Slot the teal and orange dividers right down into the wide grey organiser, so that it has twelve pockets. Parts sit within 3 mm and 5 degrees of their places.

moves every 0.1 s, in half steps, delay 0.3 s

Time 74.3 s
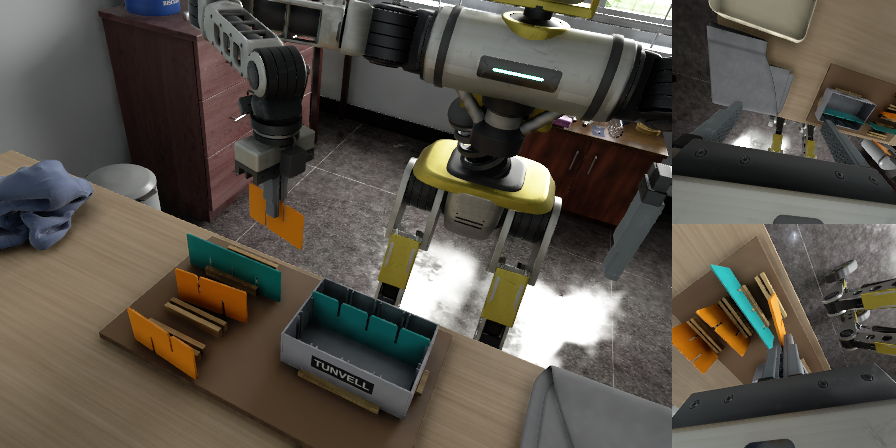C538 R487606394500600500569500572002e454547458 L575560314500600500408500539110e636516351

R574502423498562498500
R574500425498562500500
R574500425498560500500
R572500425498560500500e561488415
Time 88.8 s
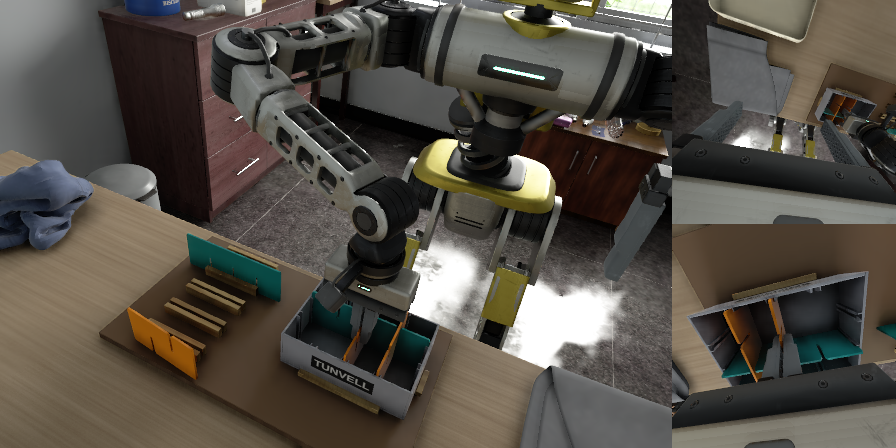C538 R520628355500600500410500544002e473555408 L575560314500600500408500539110e636516351

hold
hold
R500496498
R500488498
R498464500500502500500
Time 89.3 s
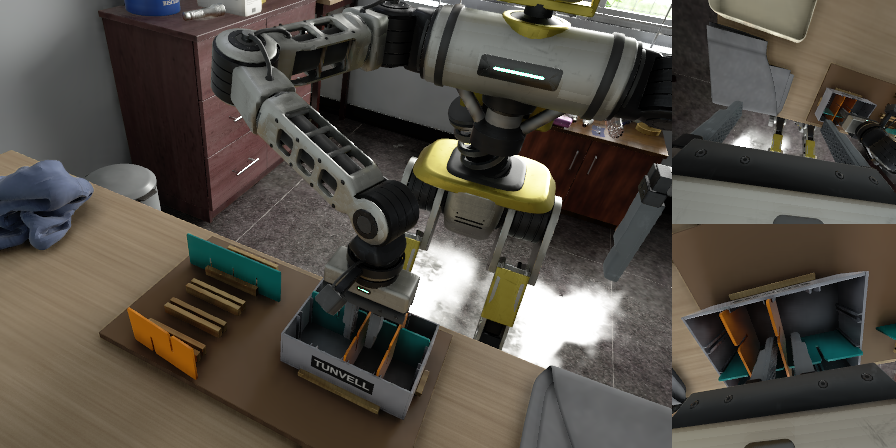C538 R519629355499600501410499544021e474556407 L575560314500600500408500539110e636516351

R494444501500508498500
R478442499500524500500
R460454497500540500500
R438474494500552500500e478480529
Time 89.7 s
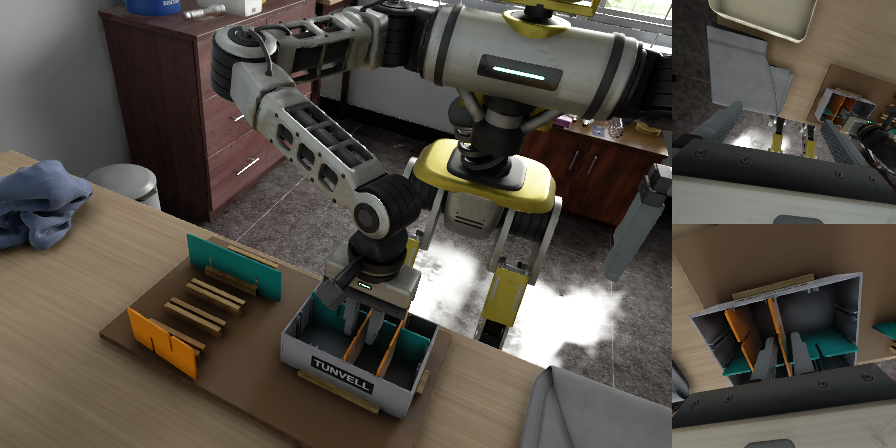C538 R519625355499600500410499544021e473554408 L575560314500600500408500539110e636516351

R418494493500558500500
R408500492500560500500
R404500492500560500500
R404502492500560500500
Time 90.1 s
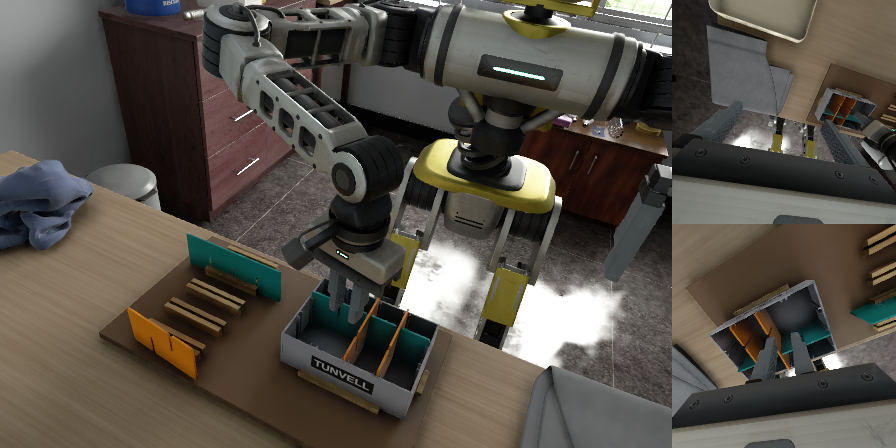C538 R508615354500600500430500571021e468548414 L575560314500600500408500539110e636516351

R404502492500560500500
R404500492500560500500
R404500492500560502500
R404500492500560502500
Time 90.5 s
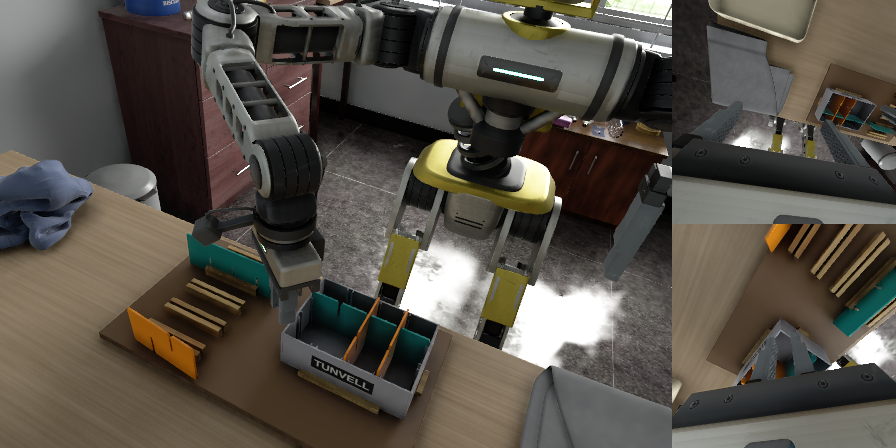C538 R490615353500600500464500593021e465549419 L575560314500600500408500539110e636516351

R408500492500560500500
R418500493500558500500
R434504494500554502500
R458510495500540502500
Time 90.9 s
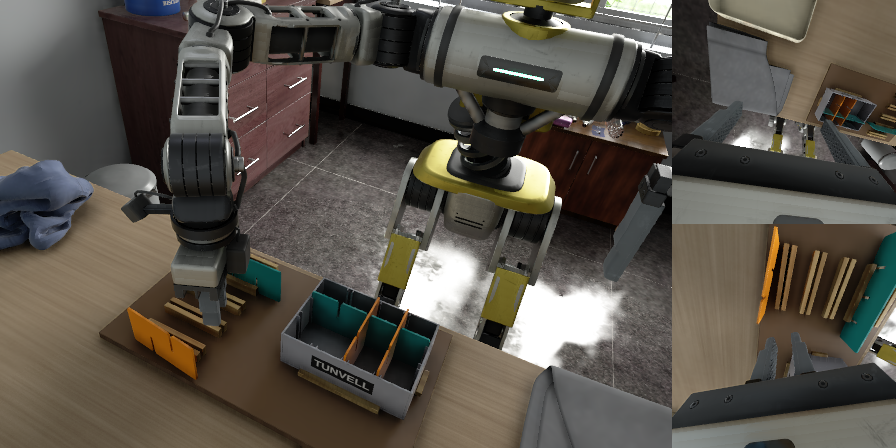C538 R468615351500600500510500599021e463550422 L575560314500600500408500539110e636516351

R476516497500524502500
R490514499500512502500
R498510500
R502506500
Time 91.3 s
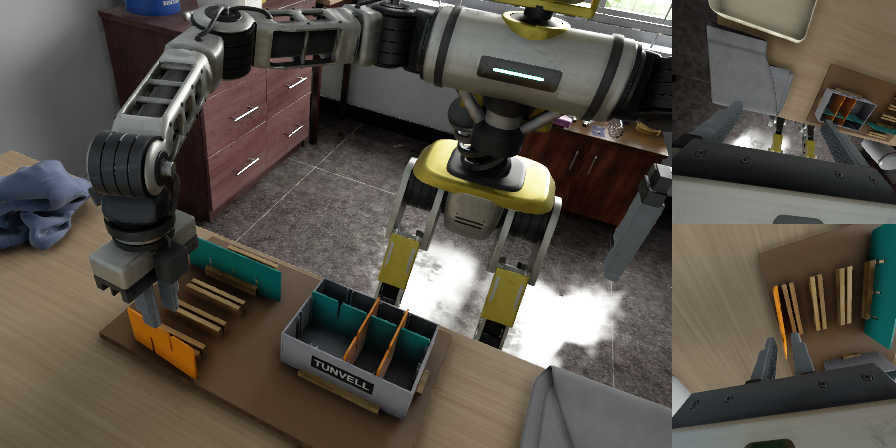C538 R454616350500600500548499588021e464552420 L575560314500600500408500539110e636516351

hold
hold
hold
hold
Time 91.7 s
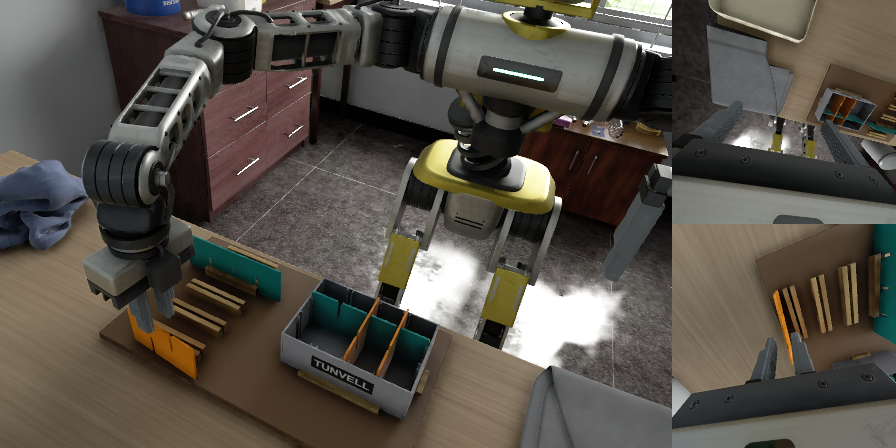C538 R453619349500600500552500585021e464553420 L575560314500600500408500539110e636516351

R498508502498498498500
R498518502
R500526502
R500532500
R500534500e503508492
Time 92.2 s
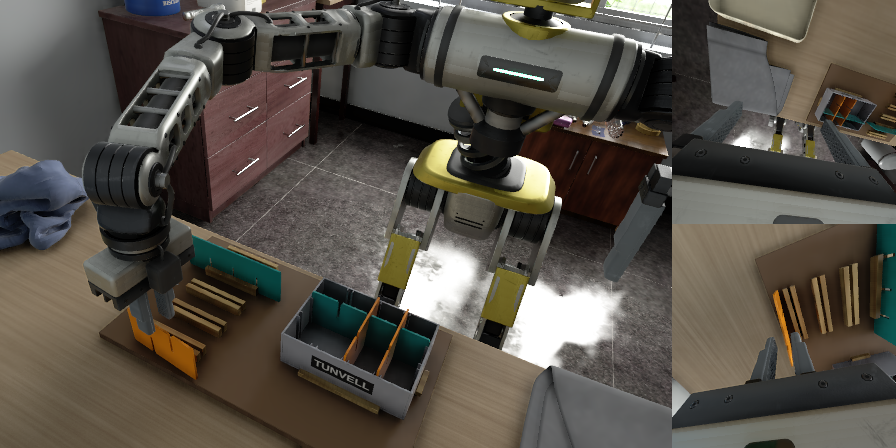C538 R452621350501600500552500586021e464554420 L575560314500600500408500539110e636516351

R500530500
R500518500
R500512500
hold
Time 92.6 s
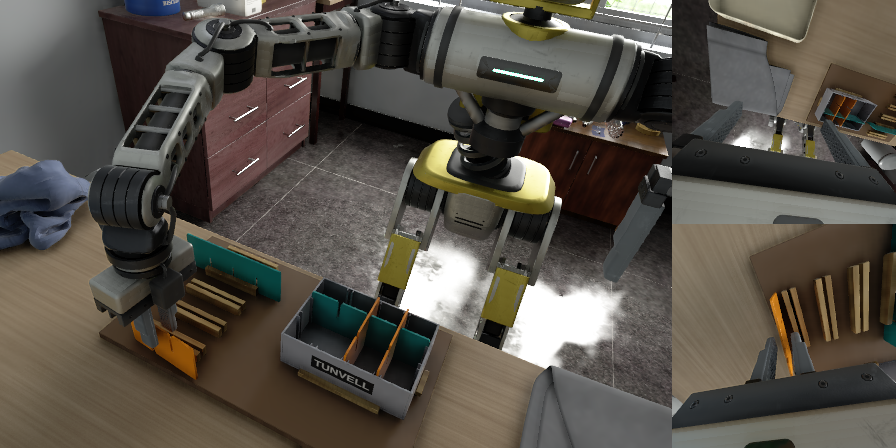C538 R452627350500600500552500586021e465556419 L575560314500600500408500539110e636516351

R500502500
hold
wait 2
R500500500500500500479
hold
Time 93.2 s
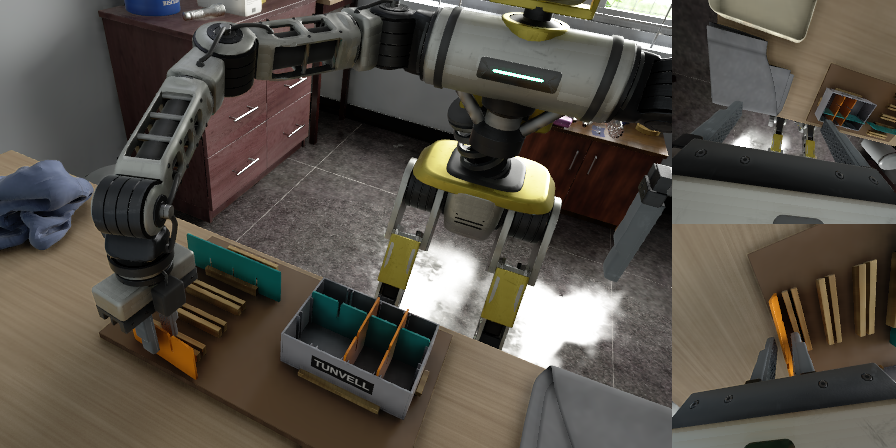C538 R453629350500600500552500586021e465557419 L575560314500600500408500539110e636516351

hold
hold
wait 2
R500492500
R500476500
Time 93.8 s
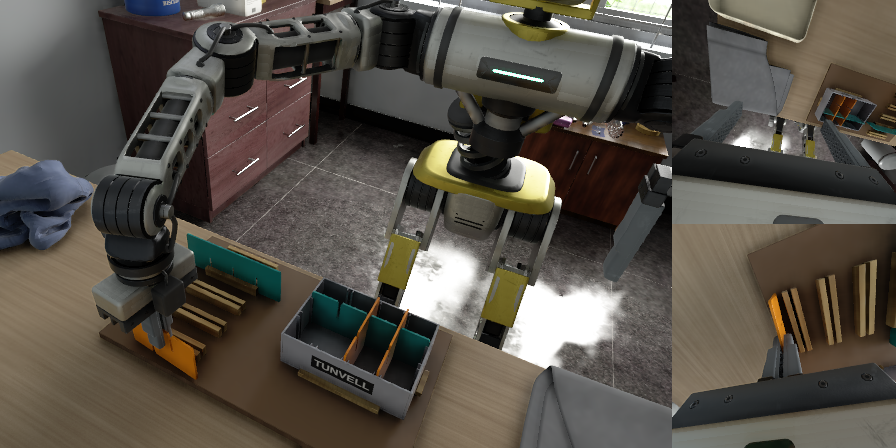C538 R453629350500600500552500586002e465557419 L575560314500600500408500539110e636516351

R502450500500502500500
R504422501500506500500
R516410502500516500500
R531414506502534500500
R553436509502550500500
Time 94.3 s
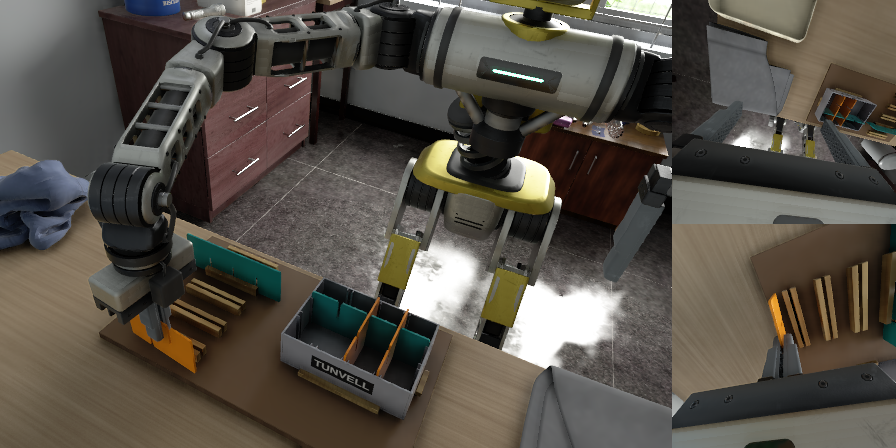C538 R453621350500600499553500585002e464552421 L575560314500600500408500539110e636516351

R575466514500558500500
R589488516500560500500
R593498516500560498500
R597502517500562498500
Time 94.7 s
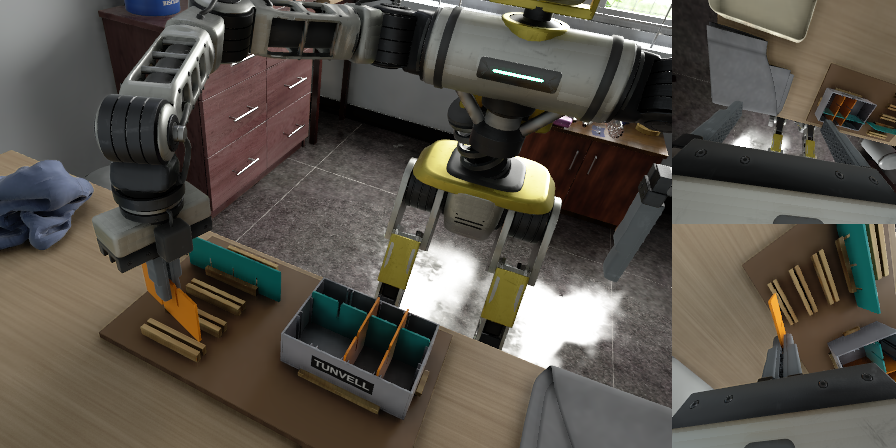C538 R462605351500600500575500566002e462545424 L575560314500600500408500539110e636516351

R597500517500562498500
R595500516500562498500e510484483
R595500516500562500500
R588500517500562500500
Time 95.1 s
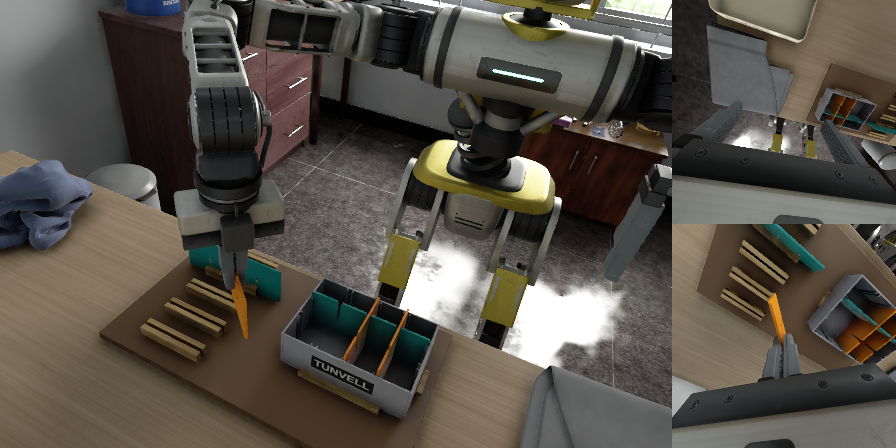C538 R483604355500600500597500526002e463543424 L575560314500600500408500539110e636516351

R577502514500560498500
R557502509500552498500
R535504507500538500500
R518506504500522500500
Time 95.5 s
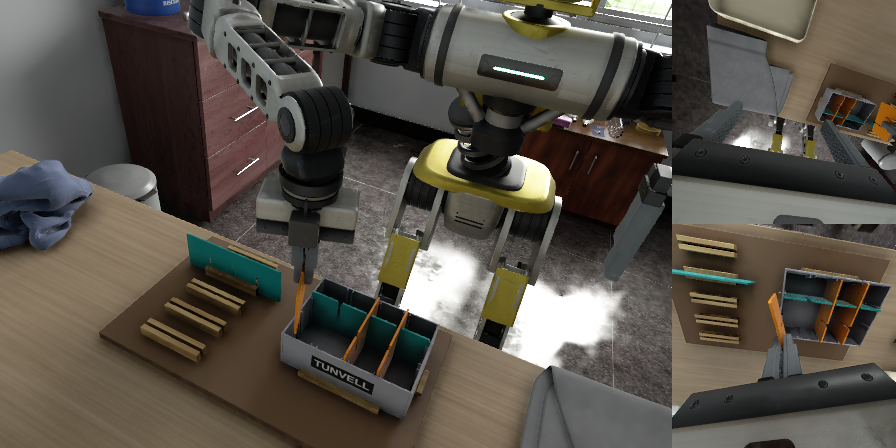C538 R503604359499600500598500480002e466540419 L575560314500600500408500539110e636516351

R506506501
hold
hold
hold
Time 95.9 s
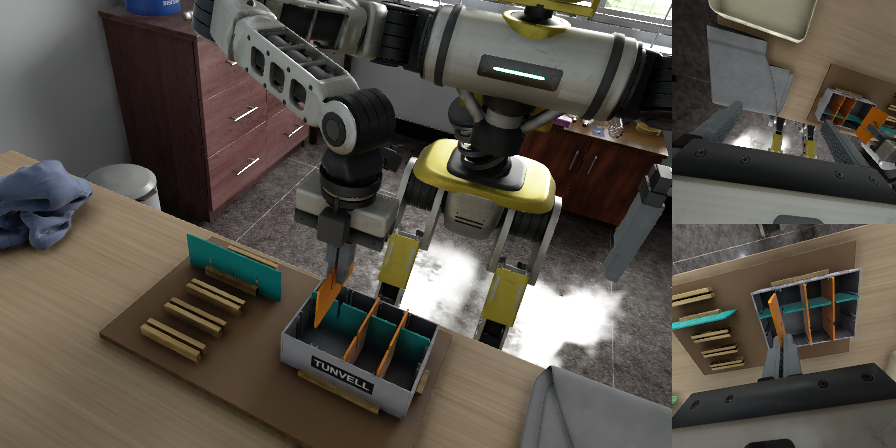C538 R510605360500600500590500457002e467540418 L575560314500600500408500539110e636516351

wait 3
R500510502
R502520502502502498500
R502524502
R502522500
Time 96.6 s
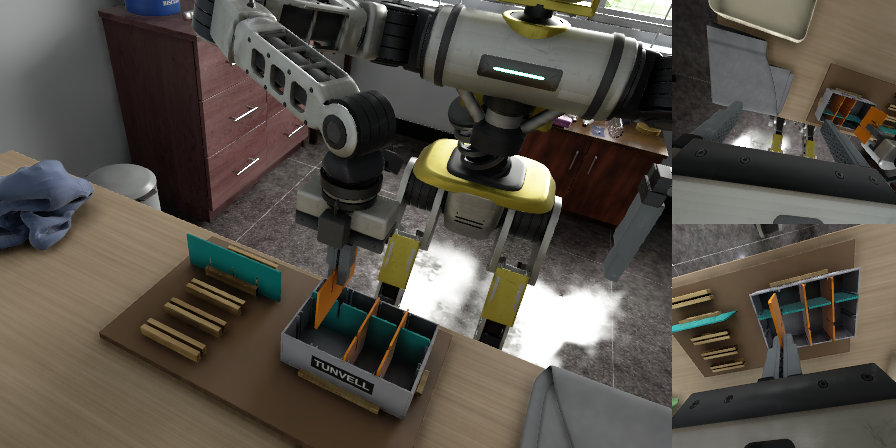C538 R510606360500600500590500457002e467540417 L575560314500600500408500539110e636516351

R500518500
R500516500
R500518500
R500522500
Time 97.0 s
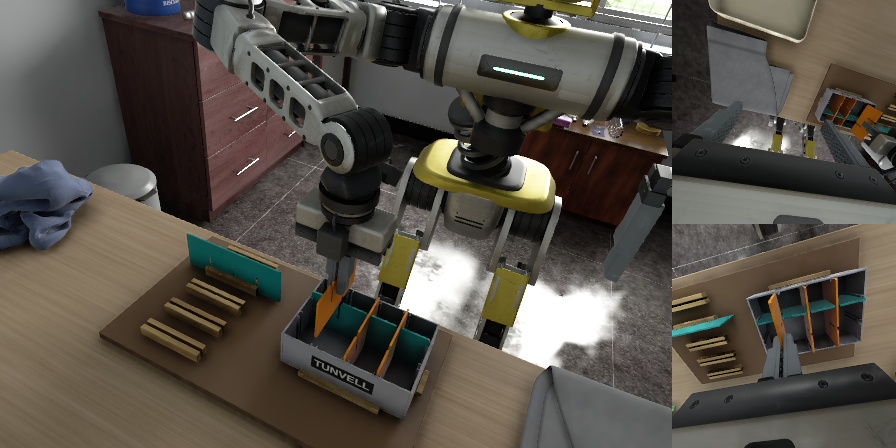C538 R510611361501600501590500456002e467542417 L575560314500600500408500539110e636516351

R500526500
R500532500
R502540502
R502542502500500500500e505514491
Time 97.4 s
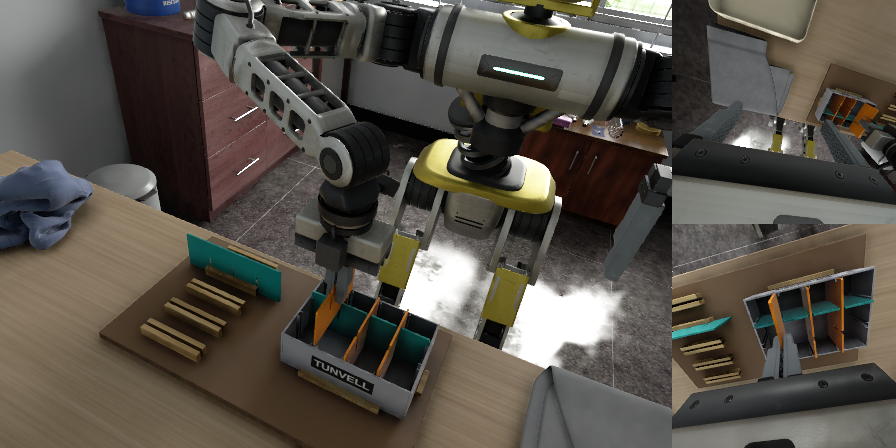C538 R510615360500600501590500456002e467544416 L575560314500600500408500539110e636516351

R500544502
R500542502
R500536502
R502530502
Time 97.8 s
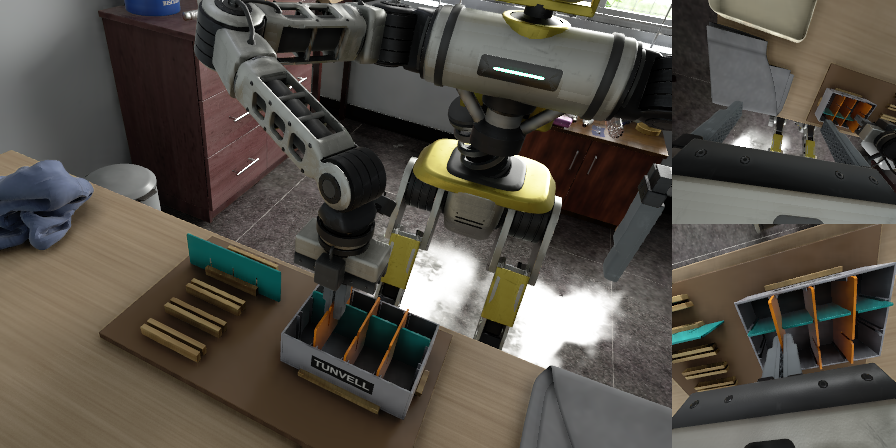C538 R510624360500600500590500456002e468548415 L575560314500600500408500539110e636516351

R500524502
R500526502
R500518502
R500508502
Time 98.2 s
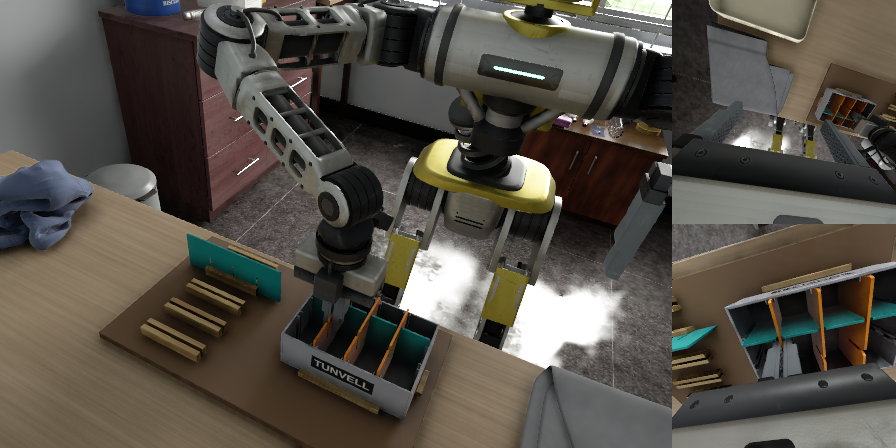C538 R510628360500600500590500456002e468550414 L575559314500600500408500539110e636516351

R500506502
hold
hold
hold
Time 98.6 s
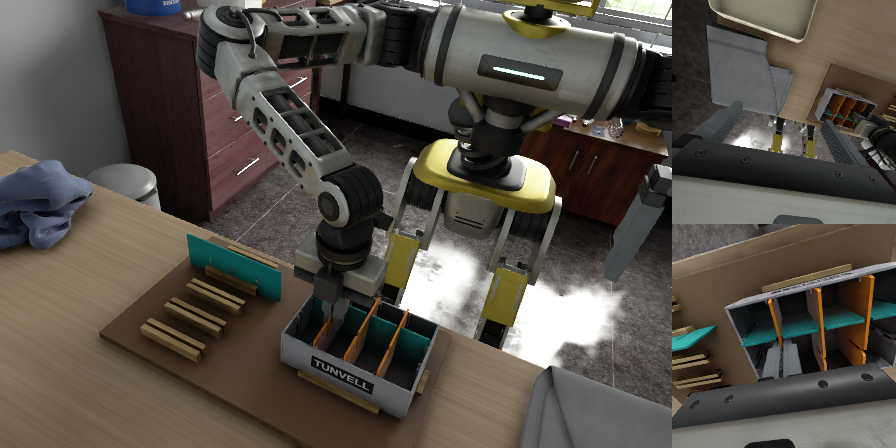C538 R510628360500600500590500456002e468550414 L575560314500600500408500539110e636516351

R500506502502500498519
hold
R500502498500500500500
hold
R500498500
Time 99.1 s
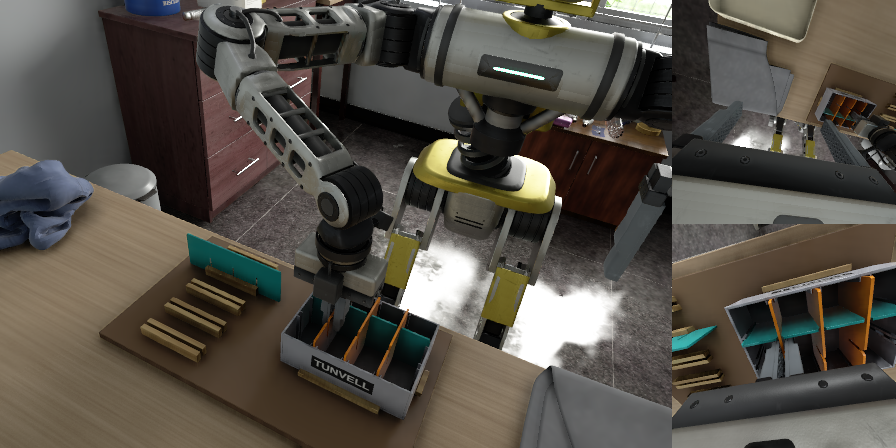C538 R510629361500600500590500456020e468551414 L575560314500600500408500539110e636516351

R500496500
R500488500
R498464500500494500500
R496442501500486500500
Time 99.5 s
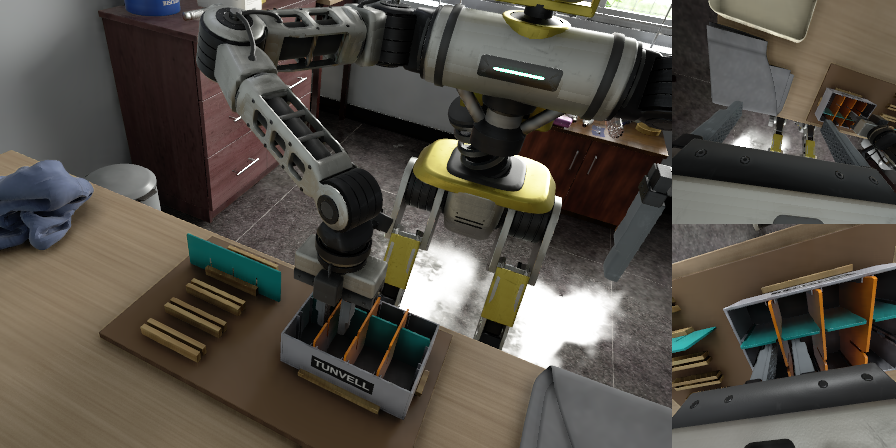C538 R510629361500600500590500456021e468551414 L575560314500600500408500539110e636516351

R489442509500468500500
R478454517500450500500
R462474527500442500500
R451492536500440500500e473494549
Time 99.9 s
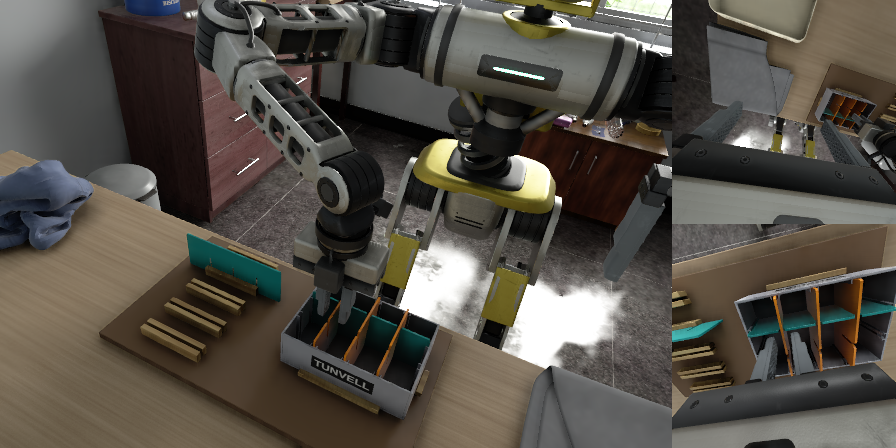C538 R509620361500600500593500464021e466546417 L575560314500600500408500539110e636516351

R442500543500440500500
R436500546500440500500
R433502548502438500500
R435502548500438500500
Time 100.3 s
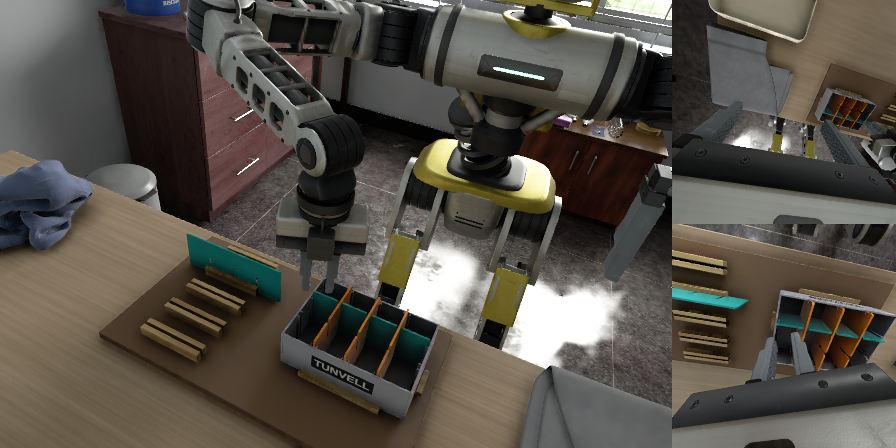C538 R500615368500600500600500507021e460545428 L575560314500600500408500539110e636516351

R436500546500438500500
R440500545500438502500
R451502536500438502500
R462504527500440500500
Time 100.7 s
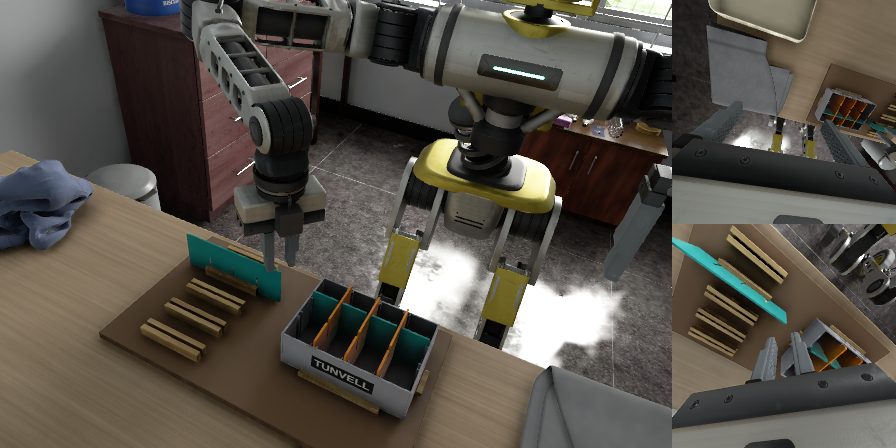C538 R488615377500600500589500546021e456546440 L575560314500600500408500539110e636516351

R476510517502450500500e497500524
R487514508502464500500e499498510
R494514503500480500500
R498512502
